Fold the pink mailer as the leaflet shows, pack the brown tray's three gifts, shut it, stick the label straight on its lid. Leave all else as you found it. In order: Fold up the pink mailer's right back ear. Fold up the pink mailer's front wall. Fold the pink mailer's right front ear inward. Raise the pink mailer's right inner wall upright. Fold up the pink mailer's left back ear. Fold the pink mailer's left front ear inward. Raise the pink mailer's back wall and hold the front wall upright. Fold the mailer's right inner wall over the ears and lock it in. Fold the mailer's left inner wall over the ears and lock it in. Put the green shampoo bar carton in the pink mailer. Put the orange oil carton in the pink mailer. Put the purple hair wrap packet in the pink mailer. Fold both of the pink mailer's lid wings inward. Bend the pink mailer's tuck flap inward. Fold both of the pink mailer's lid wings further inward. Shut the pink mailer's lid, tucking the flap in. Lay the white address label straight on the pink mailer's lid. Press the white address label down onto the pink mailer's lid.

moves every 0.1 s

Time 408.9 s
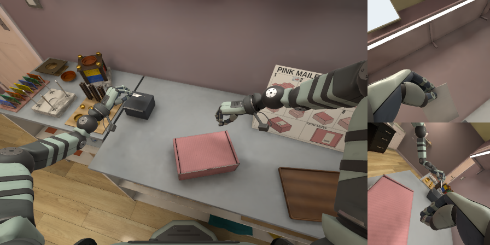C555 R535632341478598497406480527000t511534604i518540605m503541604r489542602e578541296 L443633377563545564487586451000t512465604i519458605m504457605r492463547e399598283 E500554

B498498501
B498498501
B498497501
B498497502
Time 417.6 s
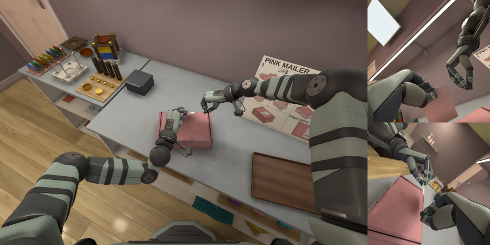C555 R523639362477597498408479533000t511534604i518540605m503541604r489542602e570557304 L501636354546547575510581443000t512465603i518458605m506457605r492463547e423616289 E500554

L500514496500500499500
L500513493e503512491
L500512490500500499500e501516487
L500513489e502514488
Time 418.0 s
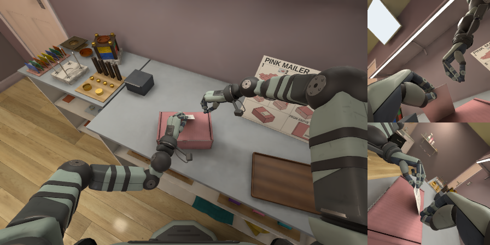C555 R523639362477597498408479533000t511534604i518540605m503541604r489542602e570557304 L501641351547546575512581443000t512465603i518458605m506457605r492463547e424621285 E500554

L499513489e502513489
L500513490e502514488
L500515491e503512489
L500515492e504509491
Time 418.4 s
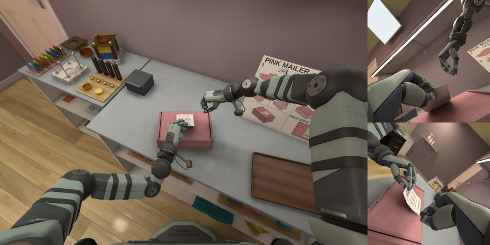C555 R523639362477597498408479533000t511534604i518540605m503541604r489542602e570557304 L502648347547546575512581443000t512465603i518458605m506457605r492463547e425627280 E500554

L500514493e504509491
L500512495e503509491
L499509497e502508492
hold
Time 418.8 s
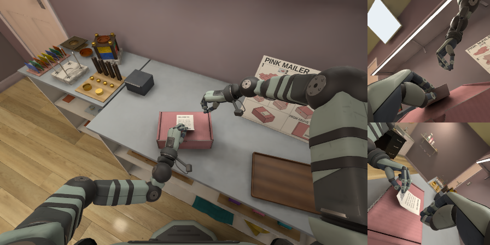C555 R523639362477597498408479533000t511534604i518540605m503541604r489542602e570557304 L502652346547546575512581443000t512466603i518458605m506457605r492463547e426630276 E500554

L499501499
hold
Ri500501500
hold
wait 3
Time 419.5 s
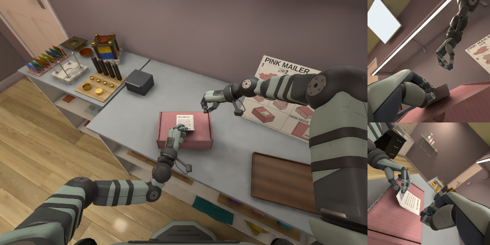C555 R523639362477597498408479533000t511534604i518540605m503541604r489542602e570557304 L501653346547546575512581443000t512466603i518458605m506457605r492463547e426630276 E500554

hold
R493503501
R486507503
R479511506
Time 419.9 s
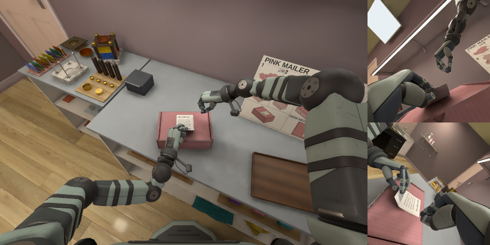C555 R519641363477597498408479533000t511534604i518540605m503541604r489542602e568559305 L501652346547546575512581443000t512466603i518458605m506457605r492463547e426630276 E500554

R473514507
R472516507
R474515505
R478514502 L499499499
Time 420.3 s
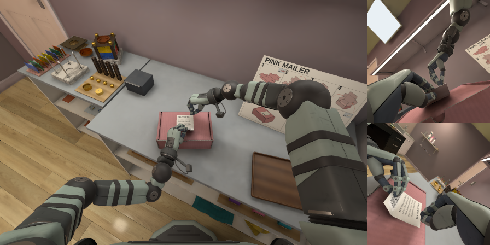C555 R508648366477597498408479532000t511534604i518540605m503541604r489542602e562568307 L502652346547546575512581443000t512466603i518458605m506457605r492463547e426630276 E500554

R481513500
R486513499
R490512499
R494509498
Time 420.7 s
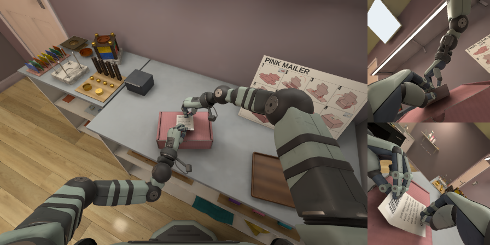C555 R503654366477597498408479532000t511534604i518540605m503541604r489542602e557574308 L501652346547546575512581443000t512466603i518458605m506457605r492463547e426630276 E500554

R498505498
hold
Rt501507497i500499499m501498499
Rt501503499i500501500m500499500
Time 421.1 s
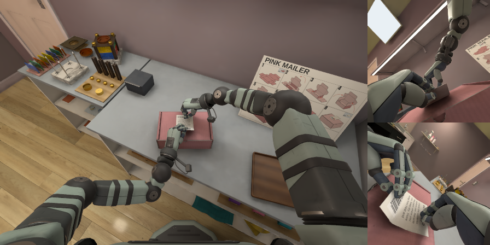C555 R502654366477597498408479532000t511534603i518540605m503541604r489542602e557575308 L501652346547546575512581443000t512466603i518458605m506457605r492463547e426630276 E500554

hold
R500500499t501506498i500499499
R500501499t502513495i499495497m501497498 Lt502486495i499510496
R501503498
